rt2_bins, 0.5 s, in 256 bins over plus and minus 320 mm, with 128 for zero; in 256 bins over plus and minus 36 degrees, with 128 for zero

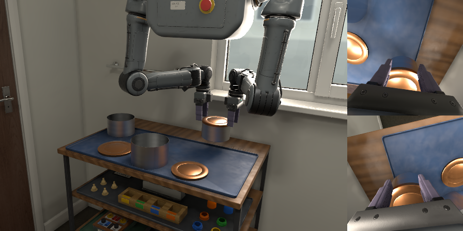R 321 -50 173, -1 3 -100, -100 -1 1, 63. L 318 103 175, 0 -4 -100, 100 3 0, 63. Base. Camera -905 -394 576, 84 45 -29, 48 -88 3

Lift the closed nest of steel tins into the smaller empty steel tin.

0 130 157 138 128 128 128 87 130 157 138 128 128 128 87 128 128 128
